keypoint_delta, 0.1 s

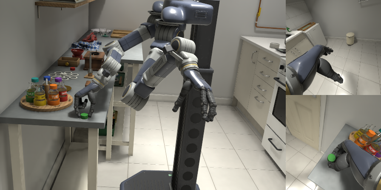R -211 530 1195, 6 94 -34, -99 0 -17, 17, tips 15 24 125, 15 68 126, 6 44 74, -10 40 66, -22 39 60. L 172 361 879, -21 91 -36, -68 12 72, 96, tips 15 12 123, 21 -106 124, 4 -106 125, -13 -107 122, -28 -104 102. Base. Camera 546, 2 34 94, 100 -7 0

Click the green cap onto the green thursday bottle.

R500500500484500497515500503t500504500i500495500m500500500r500500500l500500500 L500500500500500500500500500 B500500500
